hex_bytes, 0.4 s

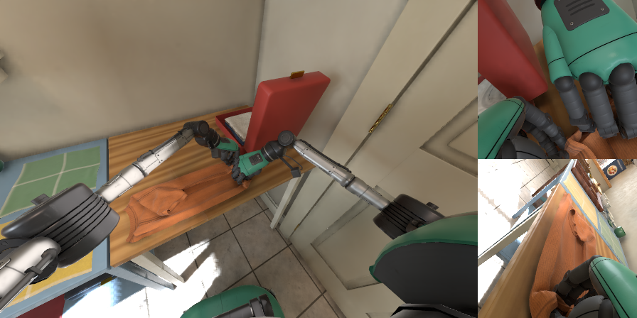R 36 486 366, -23 96 16, -89 -14 -43, 1, tips 16 44 120, 21 59 124, 4 60 124, -13 58 122, -28 60 110. L -15 479 443, 2 100 1, -87 2 -50, 0, tips 16 -43 122, 22 -58 125, 4 -57 124, -13 -52 122, -27 -54 110. Base. Head -17 38. Camera 1281, 3 71 70, 100 -4 0

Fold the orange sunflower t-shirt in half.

80782A8037D77FF7F4FFF80381C7E97F97D77F480A7DC7F98007E18017FD7E0800800800800800800800FFF800800800800800800800800800800800800800800800800800800800800
